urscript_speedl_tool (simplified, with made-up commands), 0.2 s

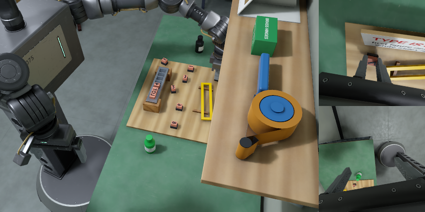R -275 693 383, 1 100 0, -99 1 11, 110. L 245 1028 981, 0 100 0, -36 0 -93, 22. Camera 1070, -2 79 62, 100 3 0

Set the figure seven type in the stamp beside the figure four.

right: speedl(in_tool([0.000, 0.000, 0.000, 0.00, 0.00, 0.00]), a=5)
right: rq_move(0)
left: speedl(in_tool([-0.065, 0.043, -0.073, 0.00, -0.01, -0.39]), a=5)
left: rq_move(255)
